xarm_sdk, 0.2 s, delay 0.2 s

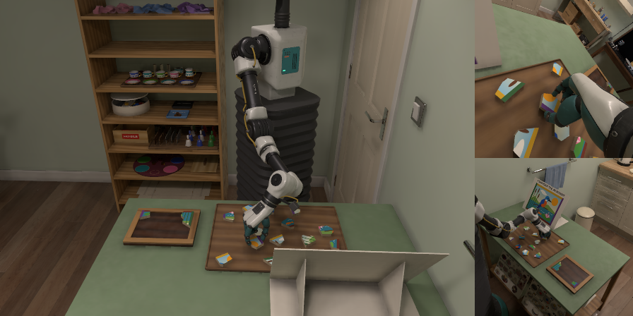R 509 -408 37, 0 -2 -100, 0 -100 2, 23, tips 15 20 124, 15 73 125, 7 44 67, -10 41 60, -22 41 54. Base. Camera 1360 -899 898, -79 39 -48, 45 89 -1
arm.set_servo_cartesian([509.5, -408.0, 36.9, 179.0, -0.1, 0.3])
arm.set_gripper_position(207)
arm.move_thumb(14.8, 20.1, 124.4)
arm.move_index(15.3, 72.8, 125.4)
arm.move_middle(6.7, 44.1, 66.8)
arm.move_ring(-9.7, 40.8, 60.1)
arm.move_little(-21.6, 40.7, 54.1)
base.move(0.0, 0.0, 0.0)

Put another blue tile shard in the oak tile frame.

arm.set_servo_cartesian([508.9, -407.3, 65.4, 179.0, -0.1, 0.3])
arm.set_gripper_position(77)
arm.move_thumb(15.1, 26.4, 123.6)
arm.move_index(15.9, 66.7, 124.5)
arm.move_ring(-9.7, 41.4, 58.6)
arm.move_little(-21.4, 40.7, 54.0)
